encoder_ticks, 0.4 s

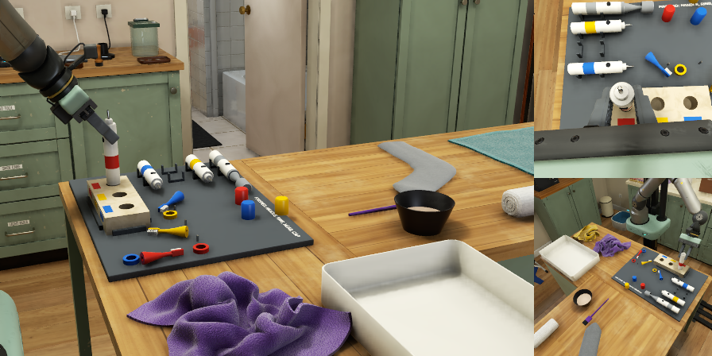R joints -82 34 -14 91 -40 48 94, 352 537 149, 63 2 -78, 4 -100 0, 26. Torso joints 508. Base. Camera 142 -773 524, 36 87 -34, 92 -38 0
1116,2436,1891,3082,1598,2595,3118,26,508,0,0,2048

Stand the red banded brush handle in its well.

1111,2455,1884,3095,1588,2569,3143,1,508,0,0,2048
